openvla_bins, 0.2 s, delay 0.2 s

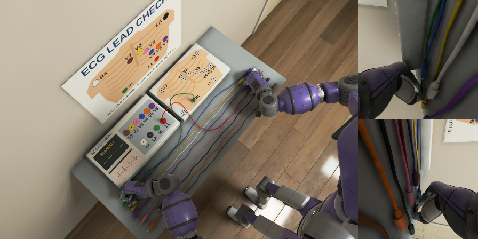R 370 -202 1146, 51 -46 73, -75 -65 12, 1, tips 14 34 124, 17 56 125, 6 44 65, -10 41 57. L -212 332 990, -46 81 36, 85 52 -8, 2, tips 14 -35 124, 16 -58 125, 7 -45 67, -10 -41 60. Base. Camera 1054, -1 -29 -96

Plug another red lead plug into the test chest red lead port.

128 126 121 128 128 128 0 128 126 129 128 130 130 128 128 129 128 128 129 128 126 121 128 128 128 0 128 128 128 128 128 128 128 128 128 128 128 128 128 128 128
